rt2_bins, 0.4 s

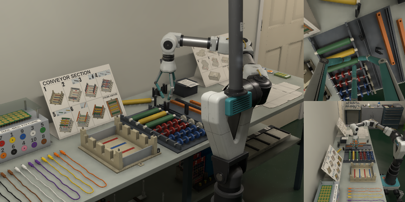R 599 -206 138, 2 0 -100, -77 -64 -1, 27, tips 0 -20 199, 18 10 199, -17 10 200. Base. Camera -959 1291 1033, 69 -61 -39, -66 -75 1

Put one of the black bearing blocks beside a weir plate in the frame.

0 120 43 129 128 129 166 215 128 128 128 128 128 128 128 128 128 128 128 128
